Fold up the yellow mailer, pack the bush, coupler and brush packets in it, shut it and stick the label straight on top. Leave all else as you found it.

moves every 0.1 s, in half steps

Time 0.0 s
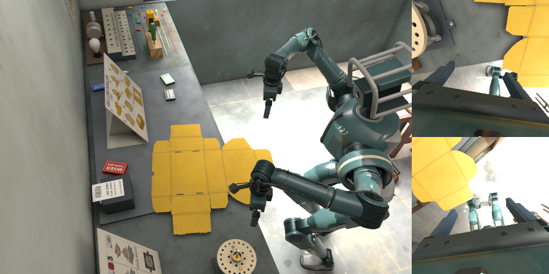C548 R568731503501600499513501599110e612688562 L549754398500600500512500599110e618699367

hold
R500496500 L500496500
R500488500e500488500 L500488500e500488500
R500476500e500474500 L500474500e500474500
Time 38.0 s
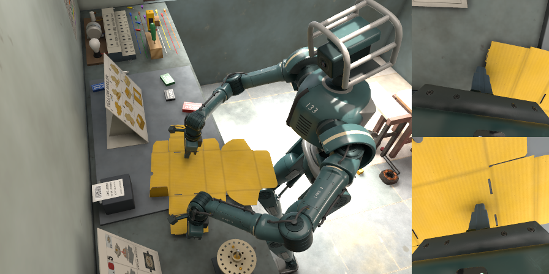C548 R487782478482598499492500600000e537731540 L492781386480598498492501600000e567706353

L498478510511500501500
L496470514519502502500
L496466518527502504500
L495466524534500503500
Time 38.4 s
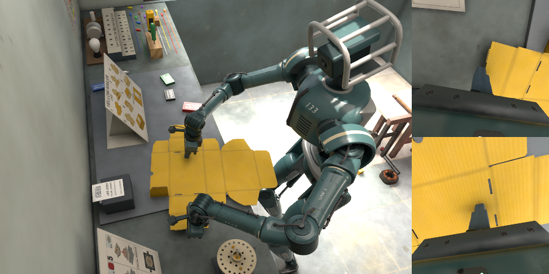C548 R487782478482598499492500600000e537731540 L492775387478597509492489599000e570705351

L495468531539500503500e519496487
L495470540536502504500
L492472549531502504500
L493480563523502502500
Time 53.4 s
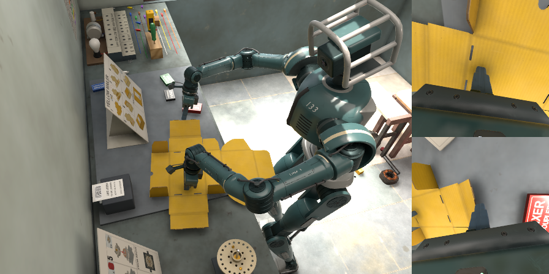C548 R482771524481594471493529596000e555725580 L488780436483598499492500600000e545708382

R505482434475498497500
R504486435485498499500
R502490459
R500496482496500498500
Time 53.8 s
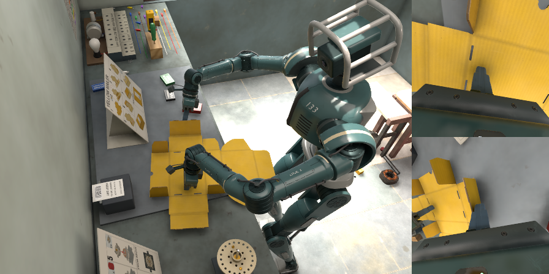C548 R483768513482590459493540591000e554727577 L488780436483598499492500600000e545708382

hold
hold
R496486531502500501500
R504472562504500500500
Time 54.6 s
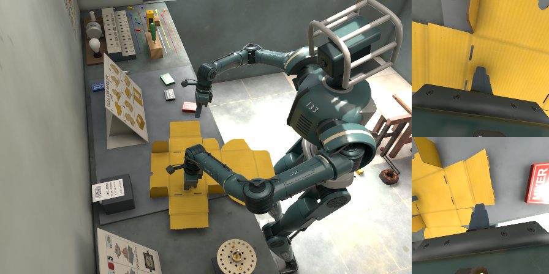C548 R500763519482596478492521598000e560722585 L488780436482598499492500600000e545708382

R567542445534500498500
R531566437534500498500
R510576456523500498500
R501572483512500499500
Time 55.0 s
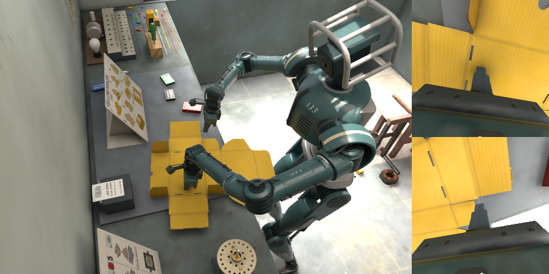C548 R507776509483599498493501600000e552727576 L488780436483598499492500600000e545708382

R499554497
R500536496
R497522496
R497518496
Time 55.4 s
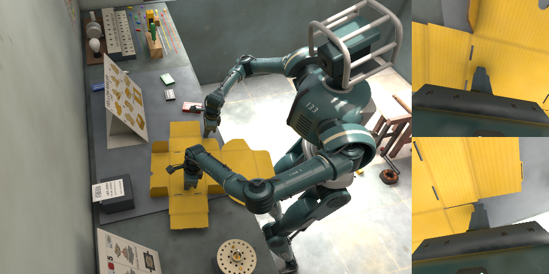C548 R507783508483598498492500600000e553731574 L488780436483598499492500600000e545708382

R499510493
R499510488
R501510485
R500508487
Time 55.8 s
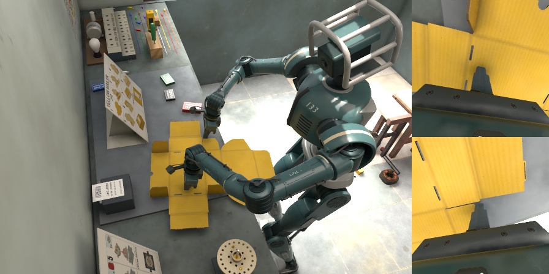C548 R507783507483598499493499600000e552731573 L488780436482598499492500600000e545708382

R501506489
R500502491
R501494489492498498500
R501488489486498498500
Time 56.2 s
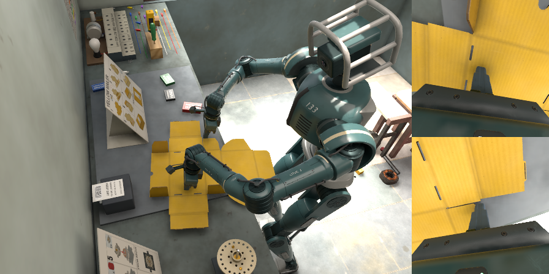C548 R507782507483599497492502600000e552731573 L488780436483598499492500600000e545708382

R500482487477498498500
R500480487470500497500
R499480484464500496500
R500478480461498497500
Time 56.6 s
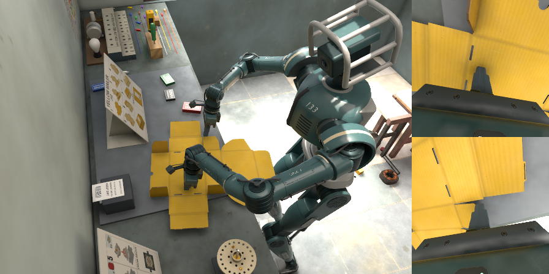C548 R508778506485596477493522597000e557730578 L488780436483598499492500600000e545708382

R500478471461498497500
R502478463466500497500
R502482454475500497500
R503486451486498498500e488504488
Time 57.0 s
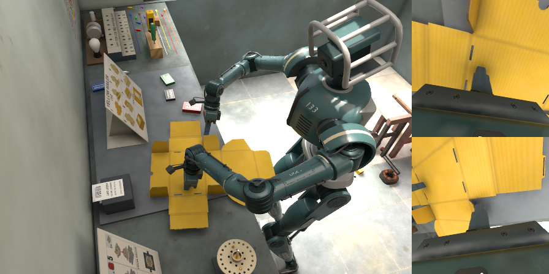C548 R508774499486590459493541591000e561731581 L488780436482598499492500600000e545708382

R502486453
R503488451
R503496446
R503506446
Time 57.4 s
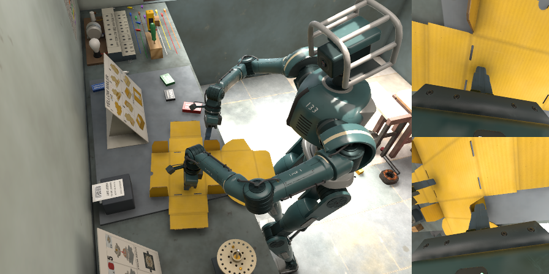C548 R509771489486589457493542590000e556732576 L488780436482598499492500600000e545708382

R502518448506500501500
R502524453513500501500
R502528459517500501500
R500530467522500501500
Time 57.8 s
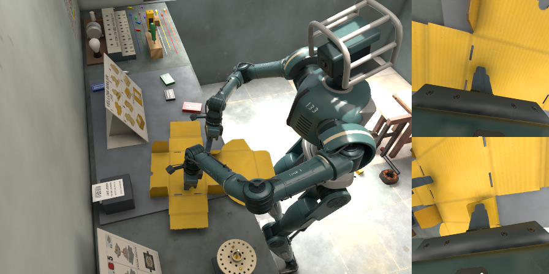C548 R510776479485593466492533594000e550735566 L488780436483598499492500600000e545708382

R499530478523500502500
R500528487522500501500
R499518493513500500500
R499508497504500500500
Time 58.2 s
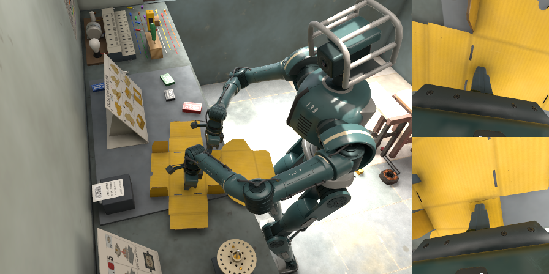C548 R510781477485596478492521597000e545736557 L488780436483598499492500600000e545708382

hold
hold
R498478504
R497450507500500500536
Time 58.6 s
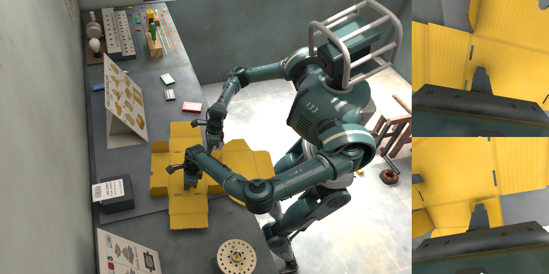C548 R510777477484596478492521597000e545735558 L488780436483598499492500600000e545708382

R492426518504502511500
R491420529507504523500
R511436543512506545500
R534470549518508561500
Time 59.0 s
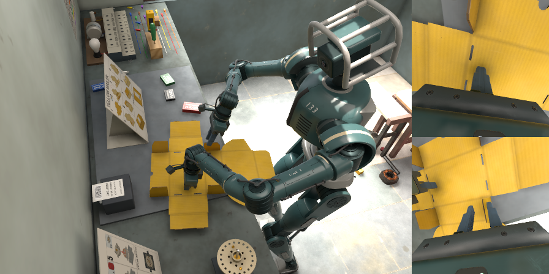C548 R510763483467593484491514599029e544729563 L488780436483598499492500600000e545708382

R537522539518508566500e527516528
R521560521514506560500e523528508
R506570507508504539500e516530499
R493556501503502517464
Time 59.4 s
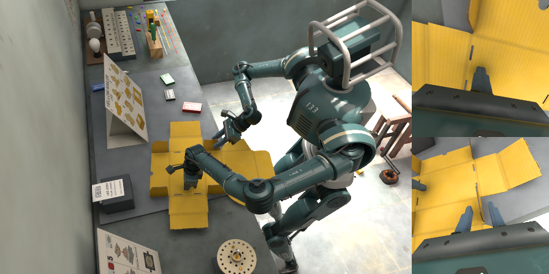C548 R516773488431572495493500600036e549734566 L488780436482598499492500600000e545708382

R489534499501500503500
hold
hold
hold
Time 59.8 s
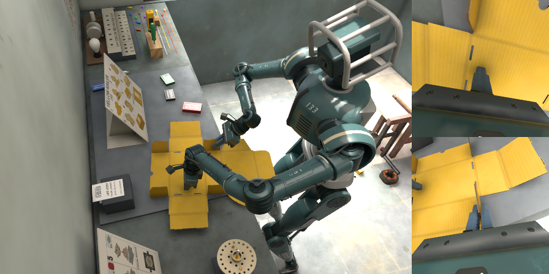C548 R515776488431572495493500600003e550736566 L488780436483598499492500600000e545708382

hold
hold
hold
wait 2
R492496503503500484500 L499490497
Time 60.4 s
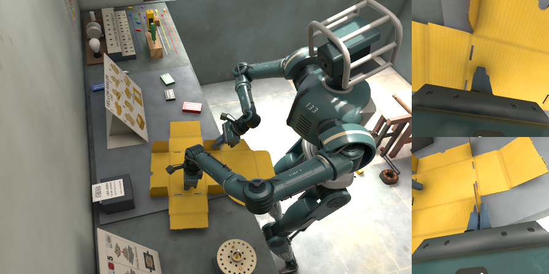C548 R515776488431572494493501600002e550736566 L488780436483598499492500600000e545708382

R488492501504500469500 L495458496
R487490500504500462500 L488414492
R489490499504502462500 L487388490500496500540e501440489
R487490499503502460500 L486378487503480499540
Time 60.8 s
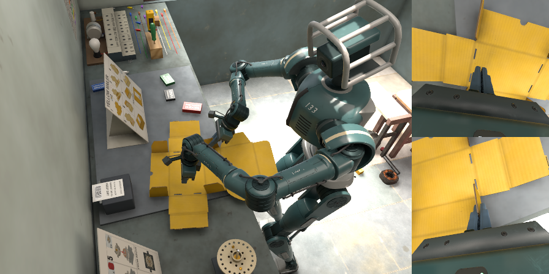C548 R512773488453588497493500600002e546731564 L486762434483598499490500599007e545700380

R487490500503500460500 L487378490506460501540
R487490500503500460500e480476482 L489380490511444501539
R486492498503500460500e478478476 L493380492511436501500
R486494498503502461500 L499380497511434501500
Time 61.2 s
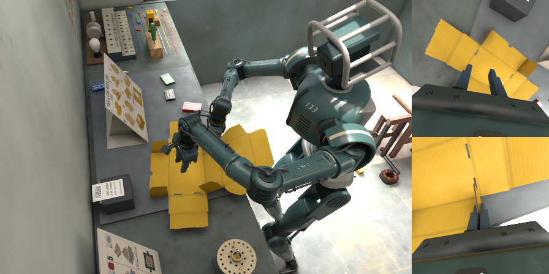C548 R509771488480598498493500600002e542727560 L484736432483598499451492587043e546689379

R486496498503500461500 L507380508511434501500
R483498499503500461500 L519382516511434501500e507440514
R483498499504500462500 L530388525511434501500e508438517
R483498499504500462500 L543398540513434501500e508440521
